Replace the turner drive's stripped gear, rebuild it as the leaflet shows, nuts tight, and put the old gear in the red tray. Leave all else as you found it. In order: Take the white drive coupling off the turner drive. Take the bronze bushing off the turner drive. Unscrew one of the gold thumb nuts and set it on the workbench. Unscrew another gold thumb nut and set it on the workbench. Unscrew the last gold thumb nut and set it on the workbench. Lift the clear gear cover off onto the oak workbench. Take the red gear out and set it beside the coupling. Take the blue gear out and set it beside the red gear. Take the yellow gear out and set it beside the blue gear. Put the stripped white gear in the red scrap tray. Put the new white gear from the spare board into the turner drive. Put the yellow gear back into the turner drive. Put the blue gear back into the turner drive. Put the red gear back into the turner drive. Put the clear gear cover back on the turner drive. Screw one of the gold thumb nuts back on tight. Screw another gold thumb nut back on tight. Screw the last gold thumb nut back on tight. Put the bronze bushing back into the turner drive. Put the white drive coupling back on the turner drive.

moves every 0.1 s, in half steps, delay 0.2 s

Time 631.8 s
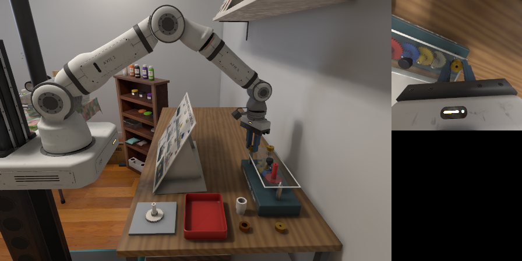C523 R556607447500600500444500583027e479497435

R500498500502378499500
R500498500502378499500
R500498500502378499500
R500498500502378499500
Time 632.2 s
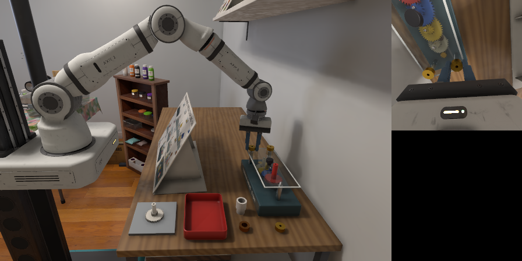C523 R556607447500600500400500500027e479497435

R500498500502378499500
R500498500502378499500
R500498500502378499500
R500498500502378499500
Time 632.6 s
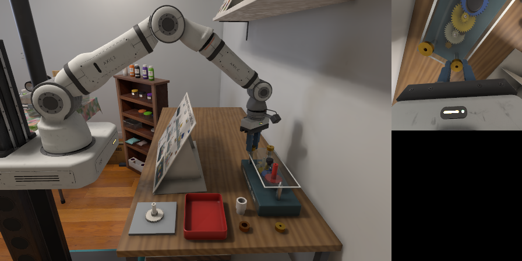C523 R556607447500600500429500430027e479497435

R499498498502378499500
R499498498502376499500
R499498498502376499500
R499498498502378499500
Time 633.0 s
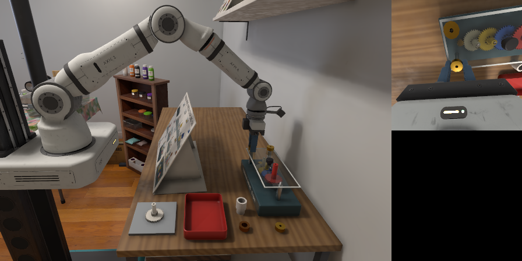C523 R556607447500600500509500400027e479497435

R499498498502378499500
R499498498500378500500
R499498498500378500500
R499498498500378500500
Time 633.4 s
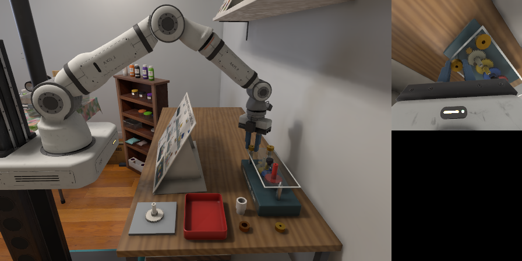C523 R556607447500600500583500444027e479497435

R499498498500378500500
R499498498500378500500
R499498498500378500500
R499498498500378500500
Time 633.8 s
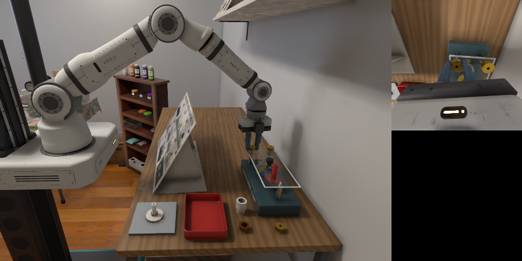C523 R556607447500600500592500539027e479497435

R499498498502378499500
R499498498503386501500
R499498498501426502500
R500498500500470500500
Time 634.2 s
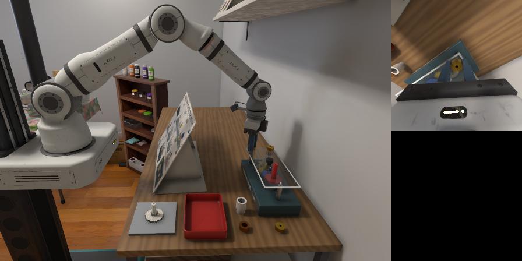C523 R556607447500600500539500592027e479497435

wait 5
R499496498
hold
hold
R499496498500502500510
